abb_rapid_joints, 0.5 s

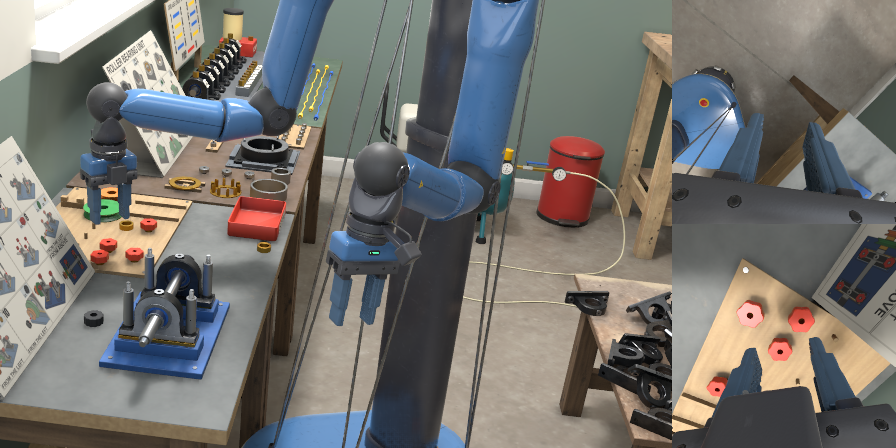R joints 23 5 96 1 -101 -106, 438 -364 100, 0 1 -100, 99 -11 0, 49. L joints 10 -4 120 0 -108 -119, 419 277 179, 14 2 -99, 94 -32 12, 40. Torso joints 781. Base. Camera 1267 1032 832, -66 -63 -41, -72 69 9
T_ROB_R: MoveAbsJ [22.9,5.2,95.8,0.6,-101.2,-106.2], vmax, fine, tool0;
T_ROB_R: g_MoveTo 49.0;
T_ROB_L: MoveAbsJ [10.4,-3.8,120.0,0.2,-108.4,-119.1], vmax, fine, tool0;
T_ROB_L: g_MoveTo 40.4;
Set_torso [781.4];
Set_base [0.0,0.0,0.0];

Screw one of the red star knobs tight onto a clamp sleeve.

T_ROB_R: MoveAbsJ [28.0,4.9,88.8,-0.1,-93.9,-105.8], vmax, fine, tool0;
T_ROB_L: MoveAbsJ [10.3,-3.8,120.1,0.2,-108.4,-119.1], vmax, fine, tool0;
Set_base [-0.1,-0.1,0.0];
